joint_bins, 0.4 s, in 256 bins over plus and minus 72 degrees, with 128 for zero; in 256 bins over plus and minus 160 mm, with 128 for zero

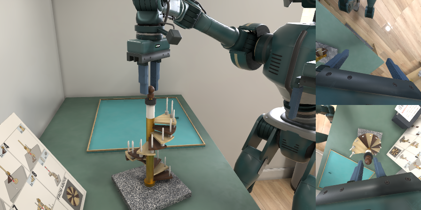R joints 115 18 -110 53 -64 95 -72, 587 -159 321, 0 0 -100, 97 25 0, 30. L joints 98 47 -75 117 -76 106 -107, 379 174 292, 0 0 -100, 0 100 0, 110. Torso joints 362. Base. Camera 936 307 504, -59 -72 -37, -78 62 2

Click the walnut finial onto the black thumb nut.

139 142 131 150 130 133 137 70 128 128 128 128 128 128 128 255 128 128 128 128
